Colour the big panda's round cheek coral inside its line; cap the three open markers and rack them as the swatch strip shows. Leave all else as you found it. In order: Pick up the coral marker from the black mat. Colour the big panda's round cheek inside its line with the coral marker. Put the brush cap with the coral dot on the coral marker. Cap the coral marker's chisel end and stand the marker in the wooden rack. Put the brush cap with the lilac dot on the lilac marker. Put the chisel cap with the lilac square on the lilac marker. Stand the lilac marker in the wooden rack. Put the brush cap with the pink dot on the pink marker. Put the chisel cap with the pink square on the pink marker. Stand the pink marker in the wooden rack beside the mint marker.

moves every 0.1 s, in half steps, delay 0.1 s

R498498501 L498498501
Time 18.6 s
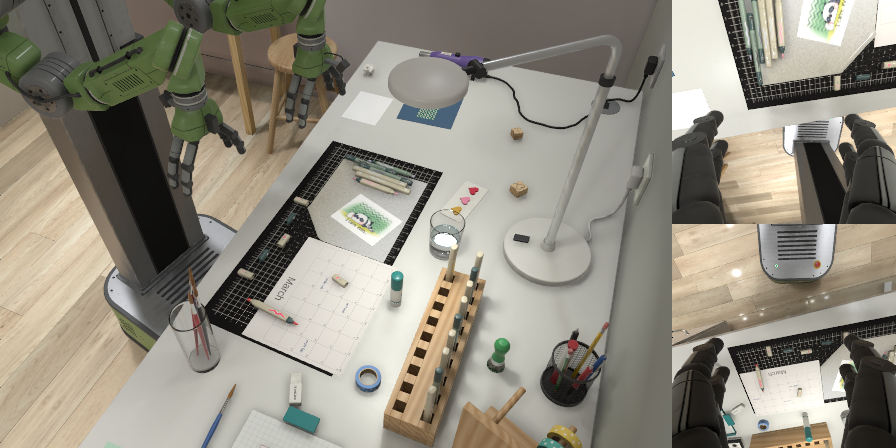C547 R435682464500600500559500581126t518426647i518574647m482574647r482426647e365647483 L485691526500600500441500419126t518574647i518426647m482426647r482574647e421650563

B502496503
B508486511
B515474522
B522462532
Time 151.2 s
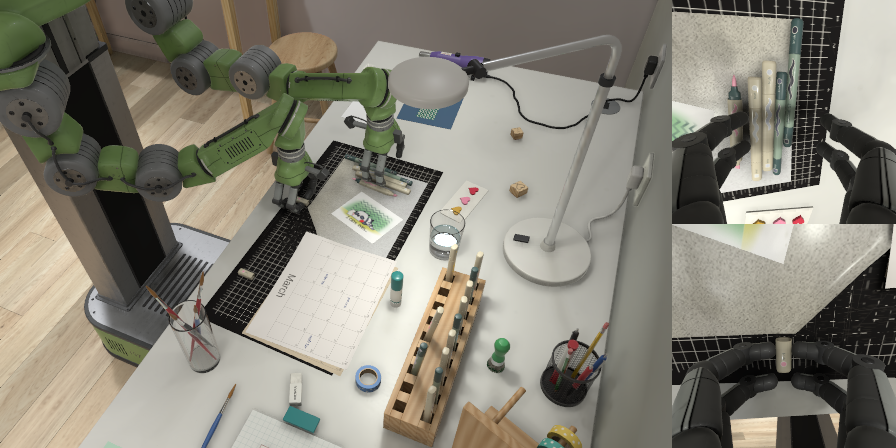C547 R472739495500600500455500411013t518486631i518514631m482513631r482487631e400703483 L523731516508599515546483587078t518547646i518453646m482453646r482547646e449679540

Ri500501500m500495500r500505500 L492502486
Rm500495500r500505500 L489500483
Rm500495500r500505500 L487500479
Rt500502500i500499500m500499500r500501500 L487500479
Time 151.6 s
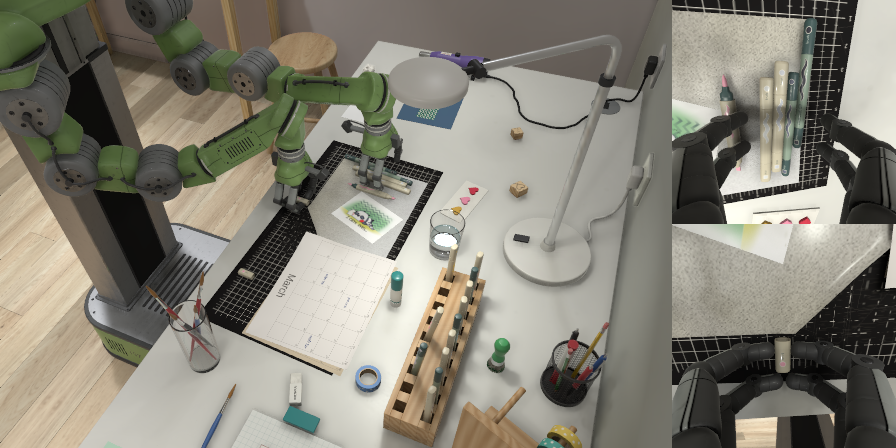C547 R472739495500600500455500411014t518484630i518514630m482508630r482492630e400703483 L522732512508598515546483587078t518547646i518453646m482453646r482547646e448679538

Rt500506497i500492496m500494496r500506496 L488498481
Rt500510495i500486493m500488492r500512492 L489498483
Rt500512494i500483491m500485490r500515490 L494496490
L497492497
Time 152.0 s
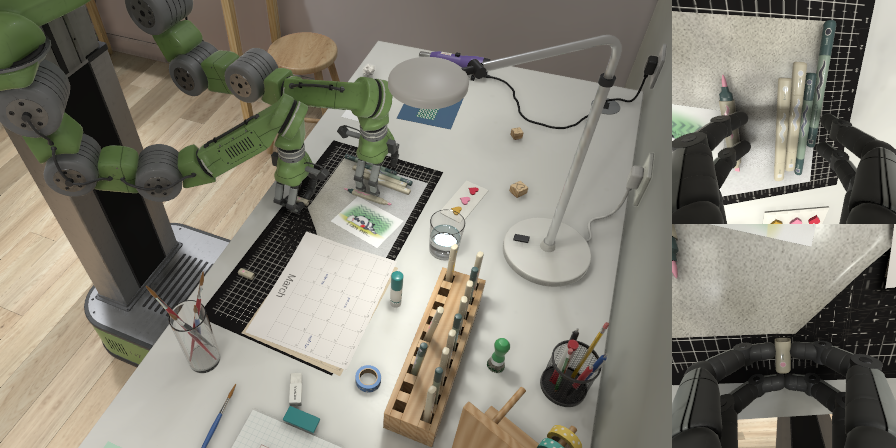C547 R472740495500600500455500411010t518486630i518512630m482506629r482494629e400703483 L520732508508598515546483587078t518547646i518453646m482453646r482547646e448678537

L497484499
L498478501
Ri500484491 L498476501
L496480502e506496498
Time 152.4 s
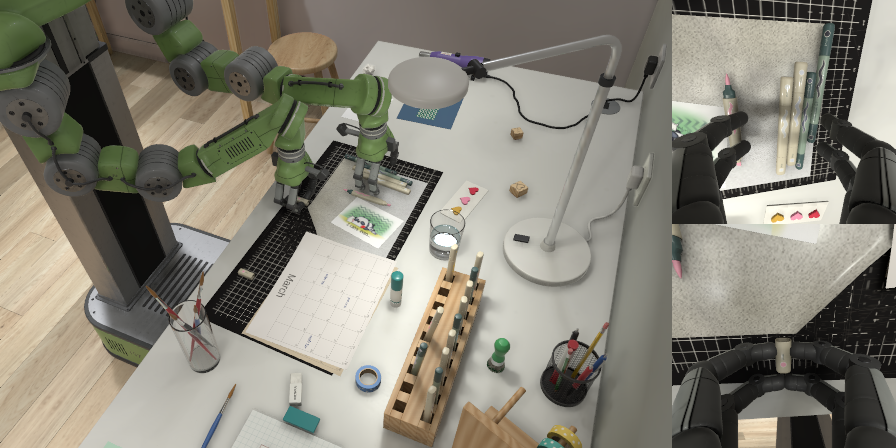C547 R472740495500600500455500411009t519487630i518512630m482506629r482494629e400703483 L520728508508598515546483587078t518547646i518453646m482453646r482547646e448676537

L498488501
R498494501 L498494501e506506498
R500486500 Le505506496
R499478498
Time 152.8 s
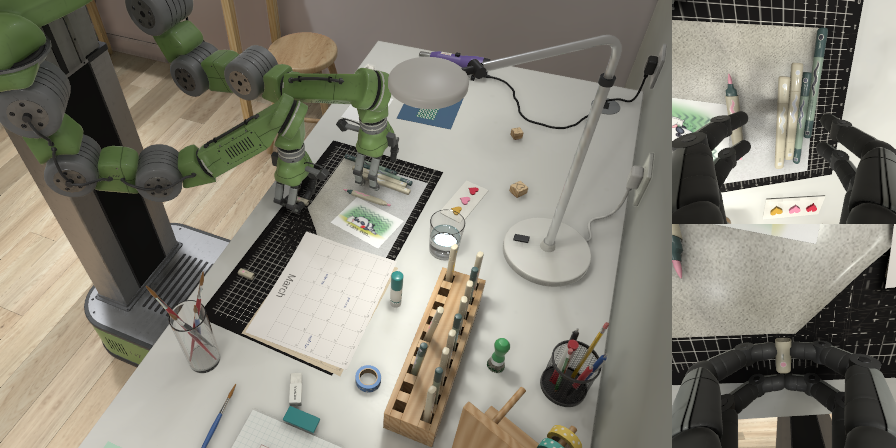C547 R472739495500600500455500411009t519487630i518512630m482506629r482494629e400702483 L520726508508599515546483587078t518547646i518453646m482453646r482547646e448677537

R498464494504506500500
R496448491513516499500
R497426477530536499500
R498408464544554497500 L497498499t500496500i500503500m500503500r500497500
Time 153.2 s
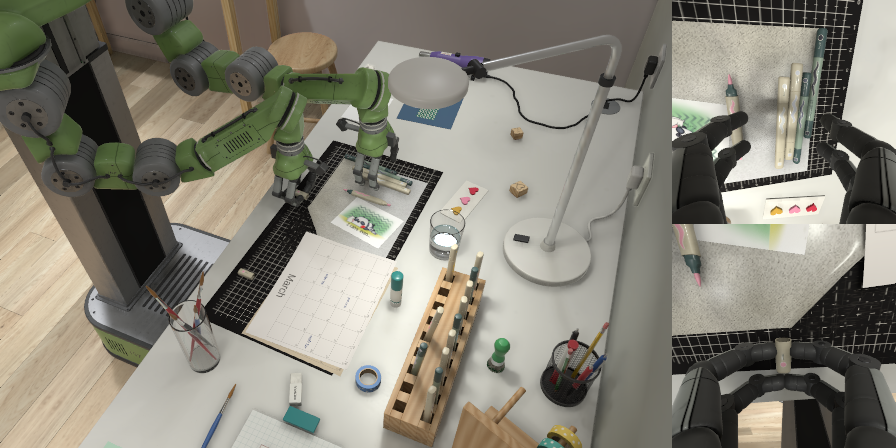C547 R472730493501600507447507416009t519487630i518512630m482506629r482494629e399694479 L520726509508599515546483587078t518547646i518453646m482453646r482547646e448677537

R499394455556566499500 L497498497t500491493i500509492m500509492r500491492
R497386450561572501500 L495500493498500501500t500488488i500513487m500512487r500487487
R497382445565574499500 L485508480493500503500t500488486i500513486m500512486r500487486
R497384441567572500500 L477516464486500508500t500490491i500511491m500511491r500489491
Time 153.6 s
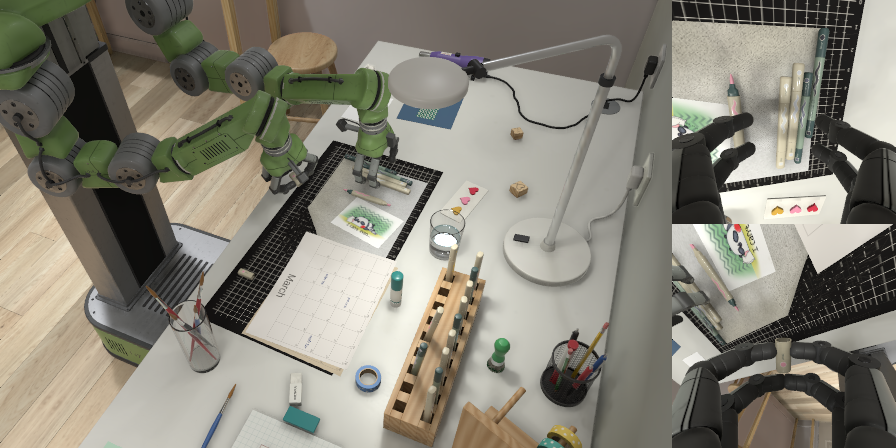C547 R472706484516588545414535462009t519487630i518512630m482506629r482494629e393683468 L519727507507599514546484587055t518536638i518465637m482464637r482535637e448678536

R492392432571568499500 L470522454482500509500t500494495i500510496m500511496r500490496
R485402426573566498500 L469522452482500509500i500509498m500510498r500491498
R475414419575562497500 L477516466488500507500t500498499i500506499m500506499r500494499
R466424412576556495500 L488506486494500502500t500495500i500504500m500504500r500496500
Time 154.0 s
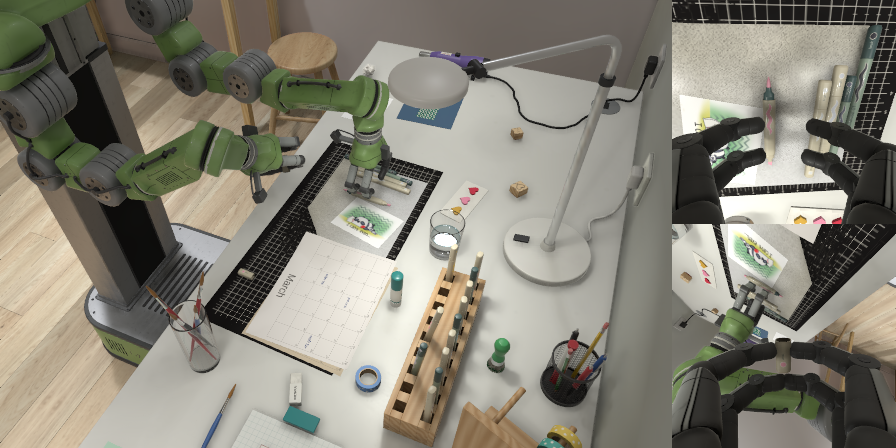C547 R471682469547556568412537530009t519487630i518512630m482506629r482494629e382687459 L513732497501600502547498588036t518528631i518476631m482476631r482524631e447679535

R455434406577550492500 L494502496t500493500i500502500m500502500r500498500
R445444408575546489500 L497498499498500501500t500495499i500503499m500503499r500497499
R449458424563536489500 Lt500499500i500501500m500501500r500499500
R458474444546524492500 L499498503t500500499i500502499m500502499r500498499
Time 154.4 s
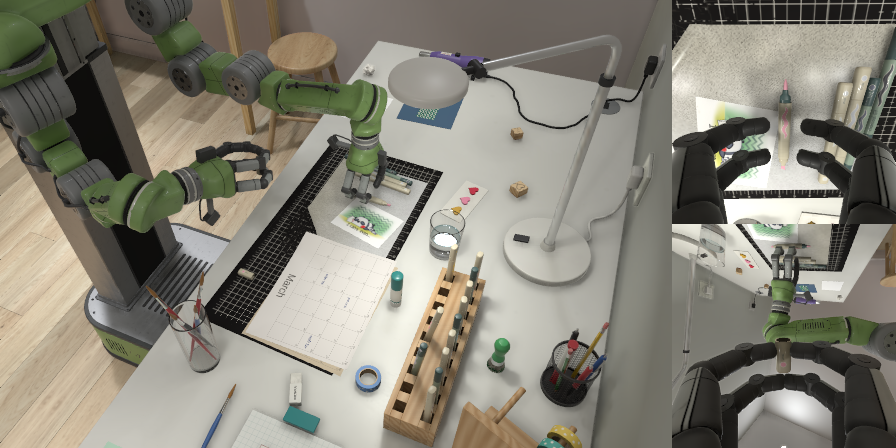C547 R461666449575513565434511574009t519487630i518512630m482506629r482494629e369694461 L512732496500600500547500589026t518522630i518479630m482480630r482521630e447679535

R476488469526512494500 Lt500497498i500507497m500506497r500493497
R492496490509504496500 Lt500499500i500499500m500499500r500501500
Lt500499501i500498501r500502501
hold
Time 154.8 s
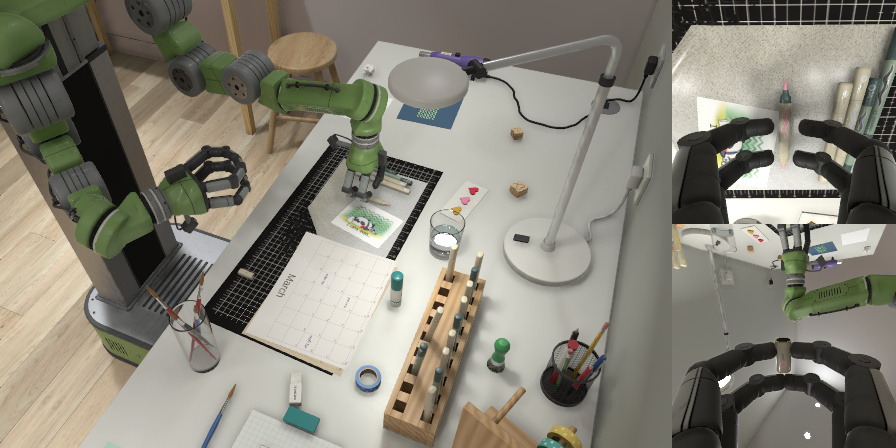C547 R457663442580500559441500580009t519487630i518512630m482506629r482494629e366695462 L512732496500600500546500589023t518521629i518482629m482482629r482518629e447679535

R497500503
hold
hold
hold
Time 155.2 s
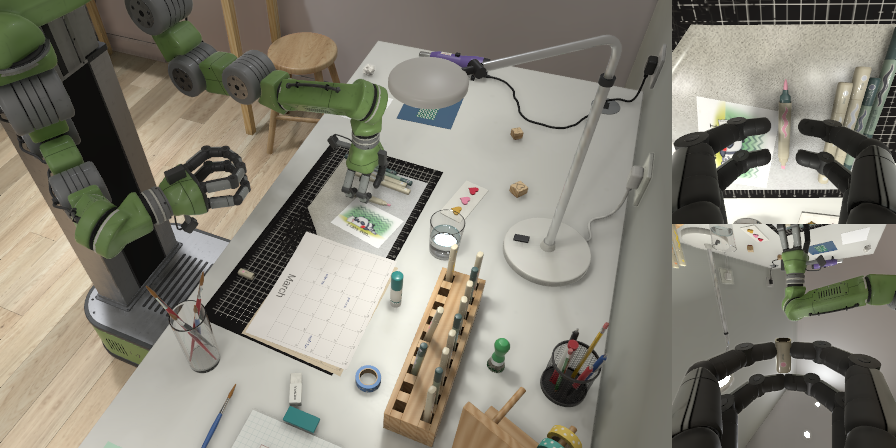C547 R457664443580500560440501580009t519487630i518512630m482506629r482494629e366696462 L512732496500600500547500589025t518521630i518480630m482479630r482521630e447679535

hold
hold
R499500503 L499500503
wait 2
R499498503 L501498502
hold
R500498504500498500500t500512492i500481489m500483488r500517488
R511500517500492500500t500515491i500478486m500480485r500521485 L496504502
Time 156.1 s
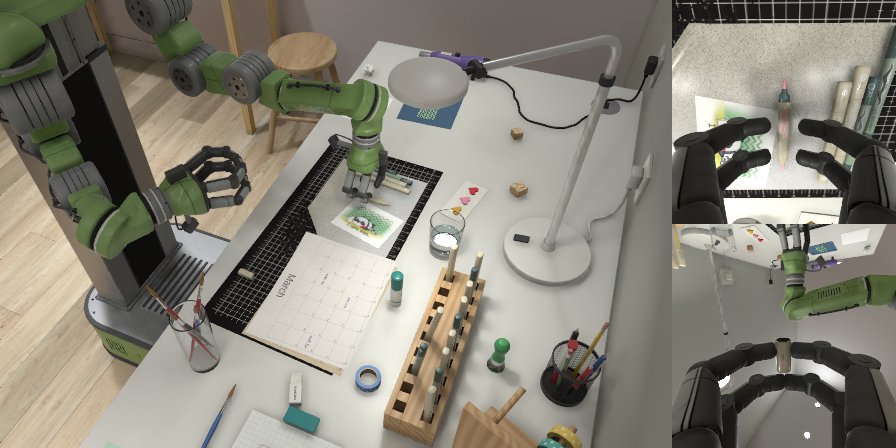C547 R457664443580500560440501580009t519487630i518512630m482506629r482494629e366696462 L512732496500600500546500589025t518521630i518480630m482479630r482521630e447679535

R529500534500482500500t500515490i500477485m500479484r500521484 L498508501
R552502559500468500500t500516490m500478484r500522484 L499514503499500498500
R573504578500458500500 L501520502
R582504589499452498500 L500524500
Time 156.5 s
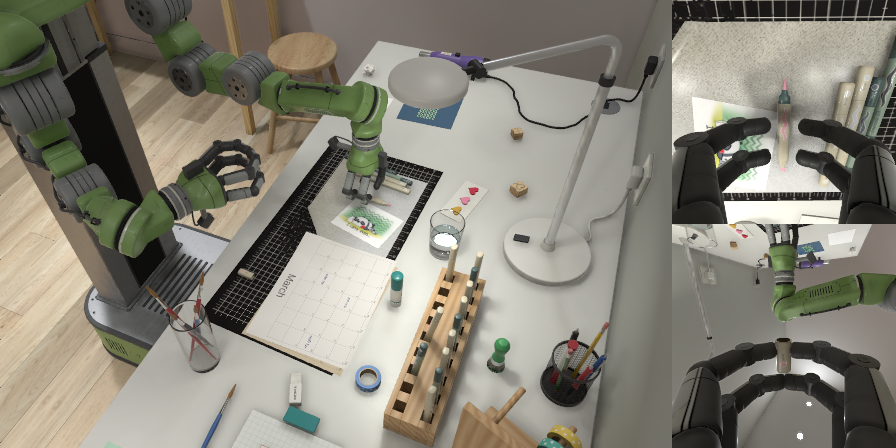C547 R466664453568500574426500568009t519488630i518512630m482506630r482494630e376694457 L512735496500600500547500589025t518521630i518480630m482479630r482521630e446681536

R583502591499454498500 L498522501
R569500578499466498500 L497516503
R548500558500478500500 L497510503t500497500i500502500m500502500r500497500
R523498534500490500500 Lt500494500i500505500m500504500r500495500
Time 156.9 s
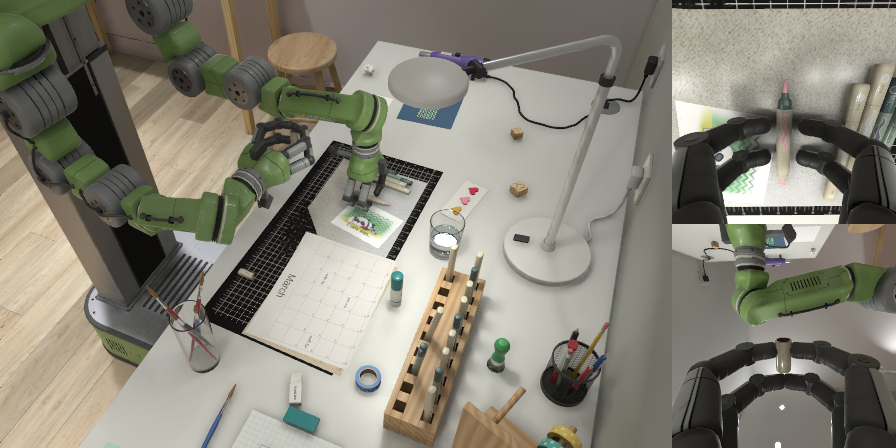C547 R482665471542500591409501542008t519488630i518512630m482506630r482494630e394689453 L513739496500600500546500589025t518521630i518480630m482479630r482521630e446683536

R507498512
R501500502 Li500504500m500504500r500495500
Lt500498500i500504500m500504500r500495500
Lt500498500i500504500m500504500r500495500
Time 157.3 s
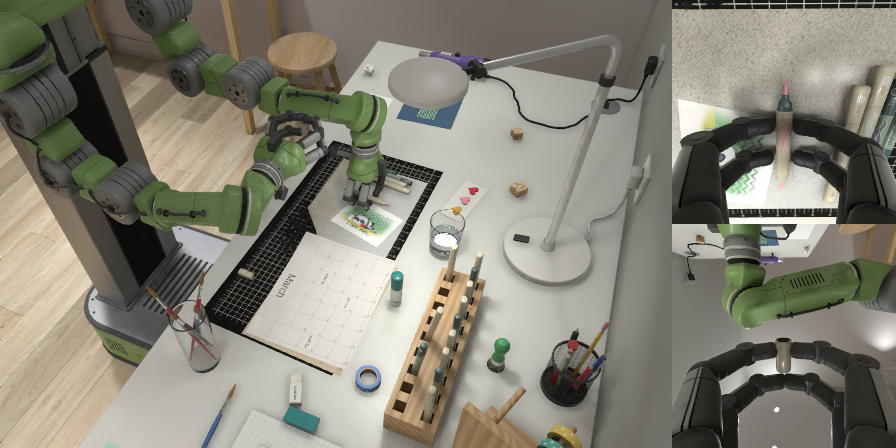C547 R484665474540499592408501540008t519488630i518512630m482506630r482494630e395689453 L512739496501600500546500589014t518515630i518485630m482484630r482515630e446683536

Lt500500501i500501501m500504501r500495501
Lt500498499i500505498m500505498r500495498
Lt500491494i500514492m500514492r500486491
Lt500485490i500522485m500522485r500478484
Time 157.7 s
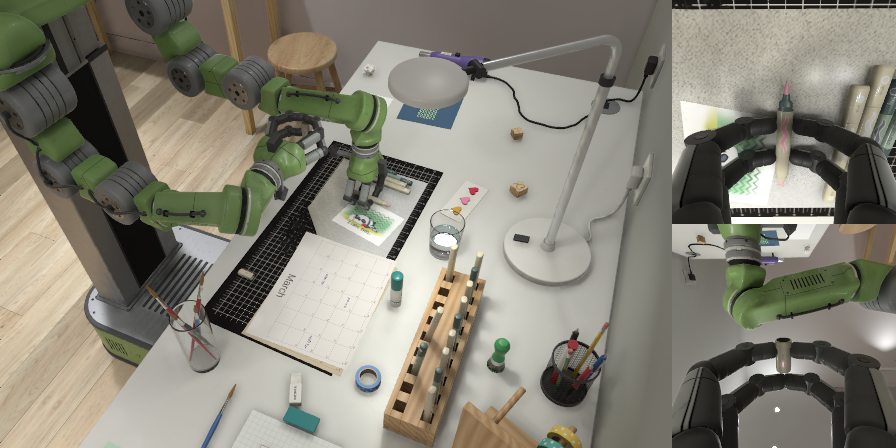C547 R484665474540500592408501540008t519488630i518512630m482506630r482494630e395689453 L512739496501600500546500589012t518514631i518486630m482486630r482513631e446683536

Lt500485491i500523485m500523485r500476484
L498496501i500522486r500477485
L498492501
L498482501
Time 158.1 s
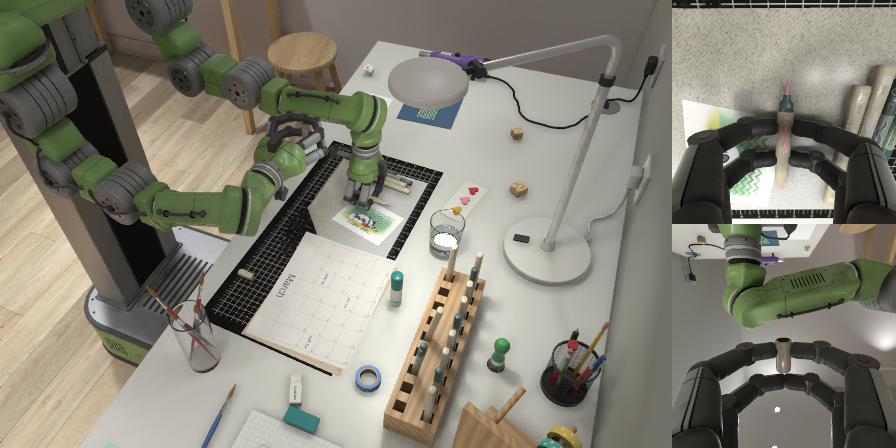C547 R484665474540500592408501540008t519488630i518512630m482506630r482494630e395689453 L512739496500600500546500589009t518513629i518488629m482487629r482511629e446683536

L498472501498498501500t501486491
Re510516494 L495464498491492504500
L490458496484482509500
L482454492473466518500
